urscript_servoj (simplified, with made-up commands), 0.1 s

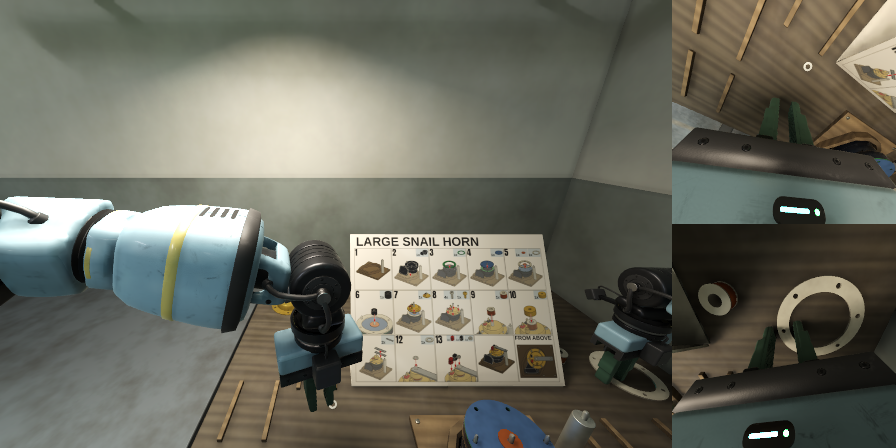R joints 124 59 -105 58 -82 82 -12, 571 -559 12, 0 0 -100, 19 -98 0, 26. L joints 146 14 -112 99 -66 73 96, 467 24 100, -1 0 -100, 34 -94 0, 15. Torso joints 373. Base. Camera 219 0 465, 94 0 -34, 0 -100 0
right: servoj([2.1603, 1.0279, -1.8291, 1.0157, -1.4304, 1.4239, -0.2164])
right: rq_move(194)
left: servoj([2.5423, 0.2431, -1.9525, 1.7262, -1.1490, 1.2698, 1.6803])
left: rq_move(221)
set_torso([0.373])
set_base([0.000, 0.000, 0.0000])

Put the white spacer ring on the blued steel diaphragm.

right: servoj([2.1584, 1.0278, -1.8290, 1.0147, -1.4287, 1.4221, -0.2178])
right: rq_move(231)
set_base([0.000, 0.000, 0.0001])
